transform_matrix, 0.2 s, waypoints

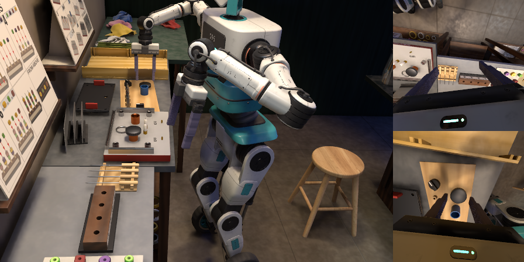R 294 -421 60, 5 17 -98, -96 29 0, 68. L 397 350 212, 21 0 -98, 0 100 0, 128. Base. Camera 746 1279 806, -35 -79 -51, -93 37 7
right matrix: -0.283 -0.958 0.050 0.294 -0.943 0.287 0.169 -0.421 -0.176 0.001 -0.984 0.060; gripper: 0.068
left matrix: -0.977 0.001 0.214 0.397 0.001 1.000 0.000 0.350 -0.214 0.001 -0.977 0.212; gripper: 0.128
base: 0.000 0.000 0.000

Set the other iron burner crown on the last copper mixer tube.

right matrix: -0.282 -0.958 0.055 0.295 -0.944 0.287 0.161 -0.418 -0.170 -0.006 -0.985 0.042
